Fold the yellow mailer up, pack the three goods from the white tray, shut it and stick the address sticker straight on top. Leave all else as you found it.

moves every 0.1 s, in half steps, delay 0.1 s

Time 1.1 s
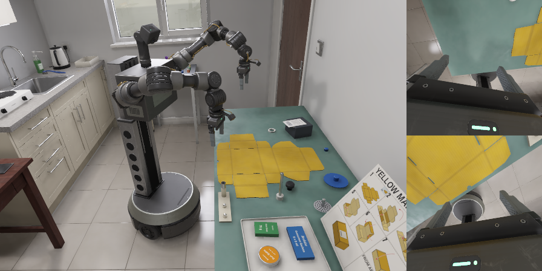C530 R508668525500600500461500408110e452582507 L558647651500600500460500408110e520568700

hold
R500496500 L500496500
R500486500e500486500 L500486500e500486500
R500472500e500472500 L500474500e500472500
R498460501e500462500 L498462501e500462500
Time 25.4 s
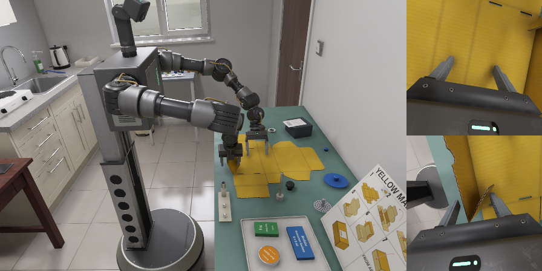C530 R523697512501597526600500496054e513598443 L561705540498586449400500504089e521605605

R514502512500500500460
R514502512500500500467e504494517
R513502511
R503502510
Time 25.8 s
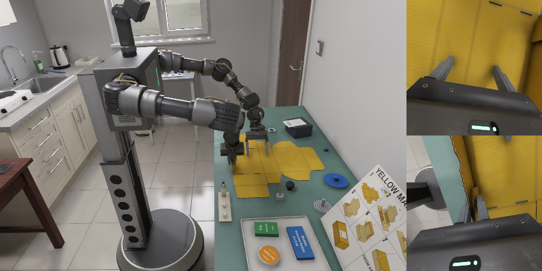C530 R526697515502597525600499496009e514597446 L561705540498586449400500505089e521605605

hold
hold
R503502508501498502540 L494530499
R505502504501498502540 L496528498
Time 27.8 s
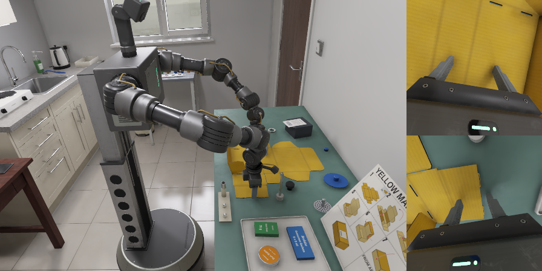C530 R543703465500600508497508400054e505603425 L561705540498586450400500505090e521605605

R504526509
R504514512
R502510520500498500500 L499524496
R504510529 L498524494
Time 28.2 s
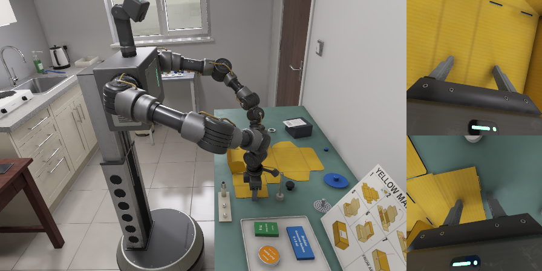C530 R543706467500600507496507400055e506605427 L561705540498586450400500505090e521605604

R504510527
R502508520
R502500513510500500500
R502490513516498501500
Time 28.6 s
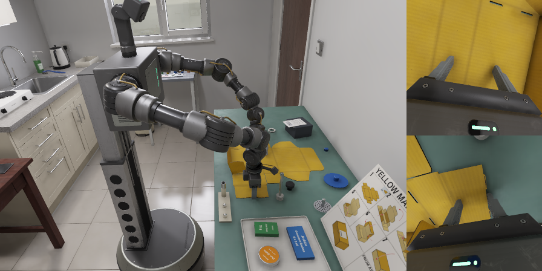C530 R543706469500600507496507400056e506605428 L561705540498587450400500505090e521605604

R502480513522498499500
R503476515524498500500
R503472518526498501500
R504470519524498500500e487486468
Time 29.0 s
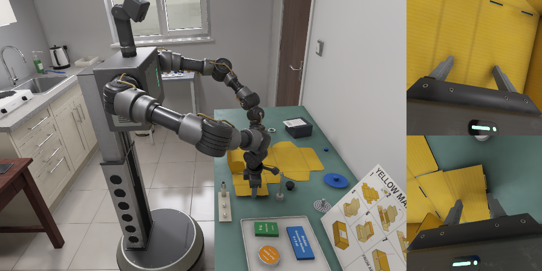C530 R543701469501598521496521402056e503603421 L561705540498587450400500505090e521605604

R504466527
R503464532
R504462544501498494500
R503466552495498489500
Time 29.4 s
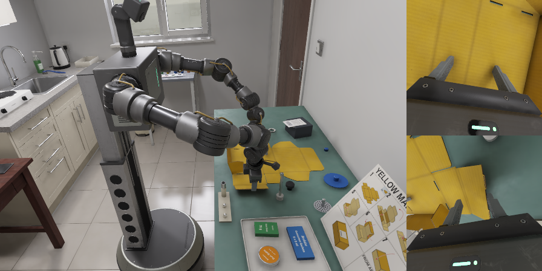C530 R543692473503597524496524403056e502598419 L561705540498587450400500505090e521605604

R504474561488498487500
R505486565485500489500
R503496566486500490500
R505504558489500491500
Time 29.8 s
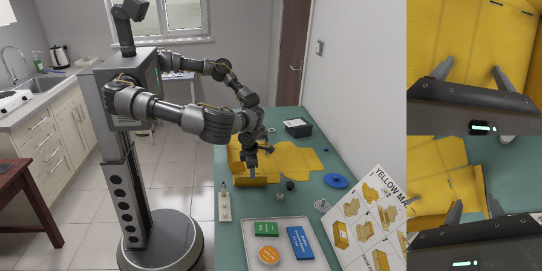C530 R544686485511599511498511401055e508595429 L561705540498587450400500505090e521605604

R503510535495500493500
R505506511
R523488494503500505500
R547472486504500509500e508470511
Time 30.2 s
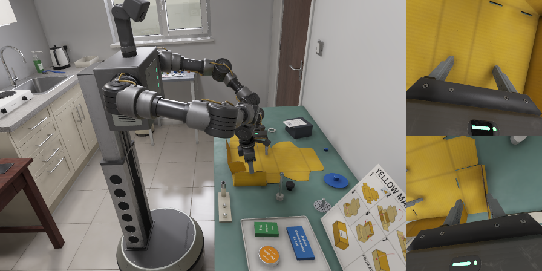C530 R545685489513599508498509400054e510594434 L561705540498587450400500505090e521605604

R575486488502500513500
R591516489500500514500
R583552492501500512500
R567576494500500507500
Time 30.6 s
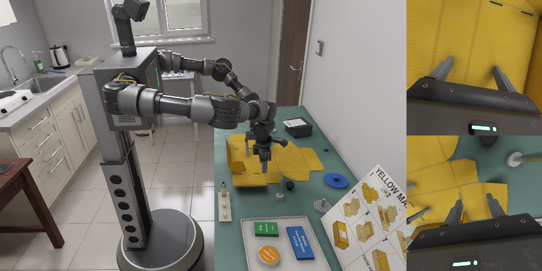C530 R562687486504599510496510401054e514595447 L561705540498586450400500505090e521605604

R543586494
R524578495500498500500
R510550497 L498524494
R504522499
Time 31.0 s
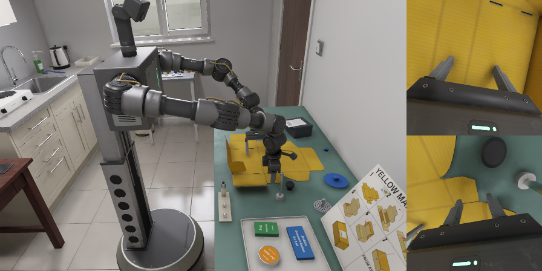C530 R567702485502599510497510401054e514605460 L561705540498586450400500505090e521605604

R504506499
hold
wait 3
R504506499
hold
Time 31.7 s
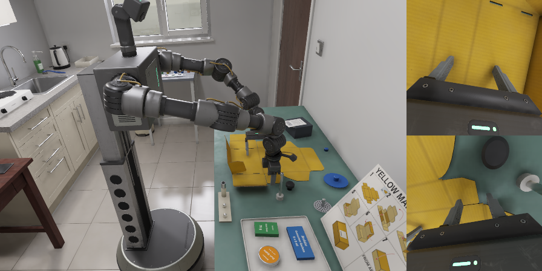C530 R567702485502599510497510401054e514606461 L561705540498587450400500505090e521605604

R504506499
hold
hold
hold
R500518503498502501490
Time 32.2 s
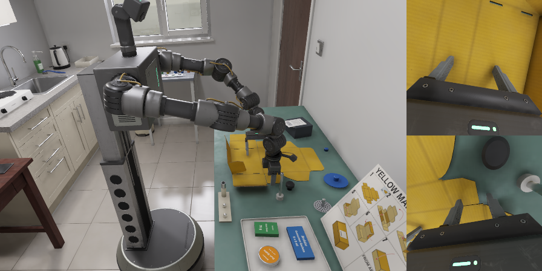C530 R567702486502599510497510401054e514606461 L561705540498587450400500505090e521605604

R496532508498504501500
R498528511
R504514512
R504512519
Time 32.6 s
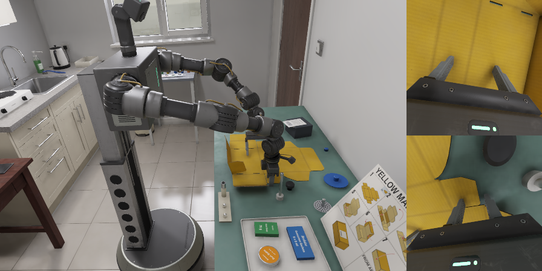C530 R566706487502600508495508400045e513609464 L561705540498587450400500505090e521605604

R504510527
R504510527
R504510519506500501500
R502502513508500501500
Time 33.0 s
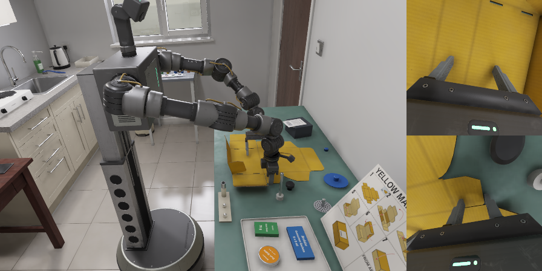C530 R567706489502600507495508400046e513609468 L561705540498587450400500505090e521605604

R503494515513498501500 L498524494
R502484513519498499500
R503476515522498499500
R504470519518498497500e502476444
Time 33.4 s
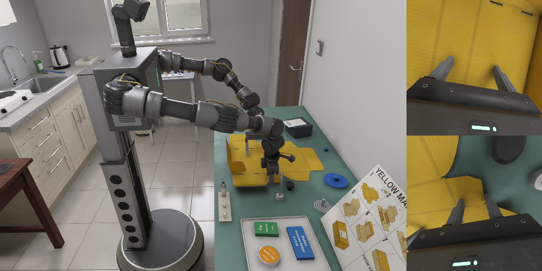C530 R567703489503599515495515401046e513607458 L561705540498587450400500505090e521605604

R503466525511498492500
R503462532508498484500
R503460542511498477500
R503462552510498473500
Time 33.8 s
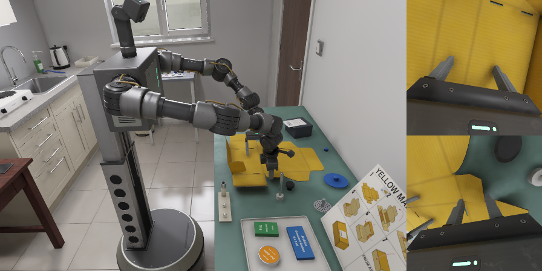C530 R567695492512597520498520402046e513601445 L561705540498587450400500505090e521605604

R503468559511498470500
R508478570511498470500
R514492574510498473500
R519510575512496482500
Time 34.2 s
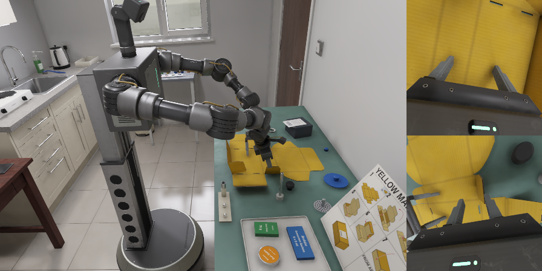C530 R567686503533591524504524403044e512601441 L561705540498587450400500505090e521605604

R523528567511496495500e502522538
R524544554510498500500
R523548545507498500500
R516546536506498498500
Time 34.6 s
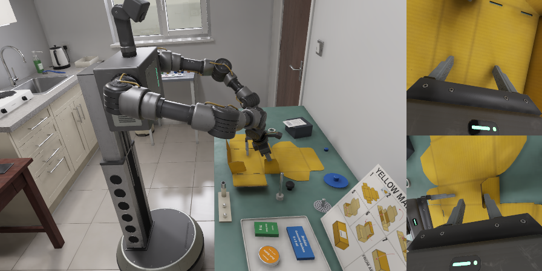C530 R570690516536588529507529405044e513605448 L561705540498586450400500505090e521605604

R513546525504498499500
R509544516
R507536507
R504522502
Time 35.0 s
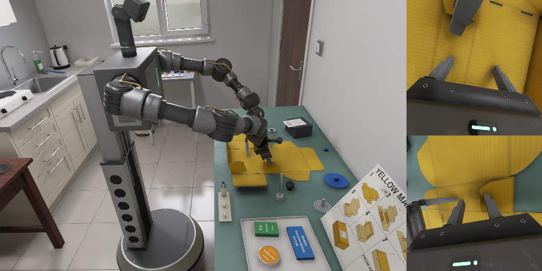C530 R572700522536587532508531405044e512613457 L561705540498586450400500505090e521605604

hold
hold
R497472485500500500536 L498524494500500500491
R490430475498500501500e509444447
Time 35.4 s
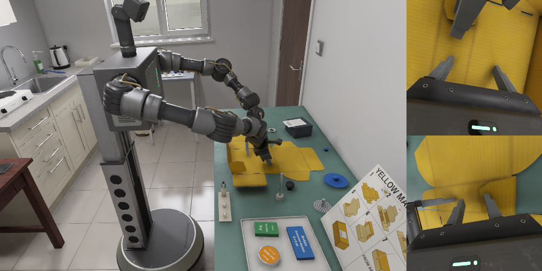C530 R572700522537587532508531405044e512612455 L561705540498586450400500505090e521605604

R484396484497494500500e513426453
R474394501496482498500e510422463 L498518497
R464430511491454494500 L497488500
R453478514486426490500 L495452506503500500500
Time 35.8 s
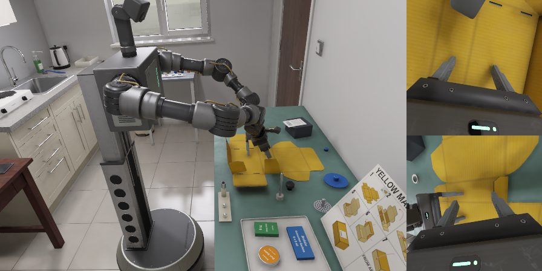C530 R567680520536587533518528406080e514597446 L561704540498586450400500505081e521604605

R448500513486412488500 L483424524507500500500
R445502512486412488500e503472500 L460422541512500499500
R441502510485414486500e507464513 L442438556513500498500
R442504512485412486500 L433454565516500498500e487452571
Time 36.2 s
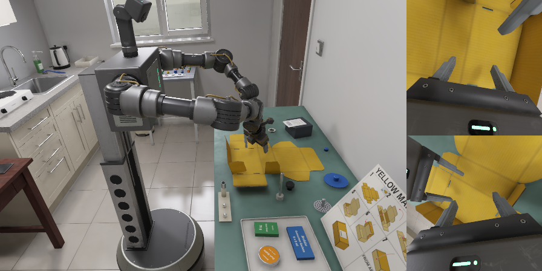C530 R556679523520589541573515433080e514591446 L555690545499589455400501504081e522588617

R445512510485412486500 L431464572519500499500e481462570
R451526508486418488500 L430466570519500499500e480456561
R466566504491444491500 L425468564518500497500
R481602501495472496500 L419478555517500496500
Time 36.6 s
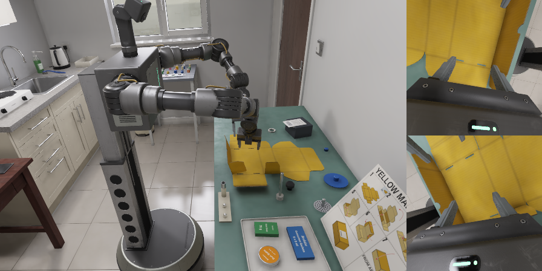C530 R545684525504592539599501488080e516590452 L540682561501594467400503504081e517579631

R492602499 L413494540511500492500e478506548
R500580500 L408512526506502488500
R502554499 L405526519502502486500
R498530501 L407530510501500484500
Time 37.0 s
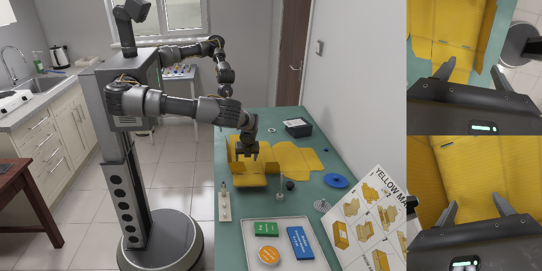C530 R544702525501593537600501495080e515601456 L524681569507596473401509505081e514581639

R499520498 L415528504500500486500
R497526500500500500500 L429524504499500488500
R497528500 L464514504
hold
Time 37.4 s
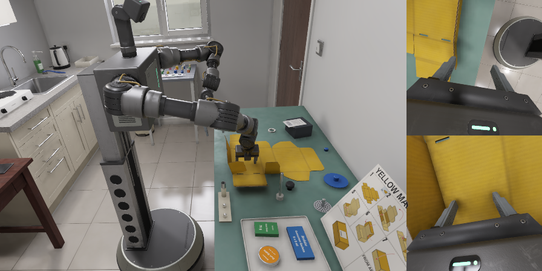C530 R544705525502592538600500495080e514604457 L504687571519595473402521505081e512591642

L506504501500500500500
hold
hold
hold
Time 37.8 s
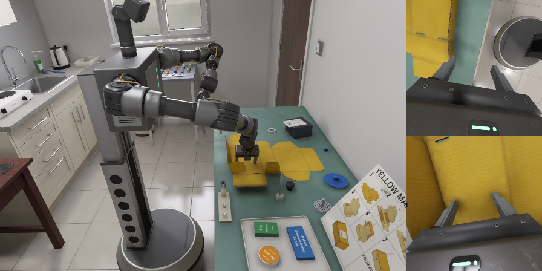C530 R544705525502592538600500495080e514604457 L504687571519594473402521504081e512591642

hold
hold
L507504500
L508504501
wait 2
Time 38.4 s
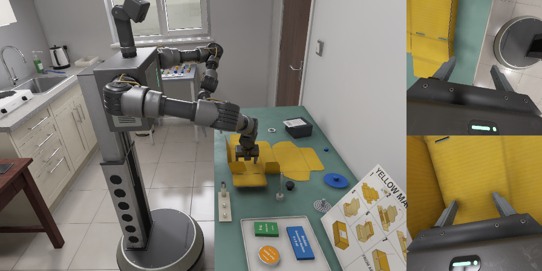C530 R544705525502592538600500495080e514604457 L504687571519594473402521505081e512592643

L504536499e489540505
L507570500e480572510
L521572512e474562521
L540552525e474532526
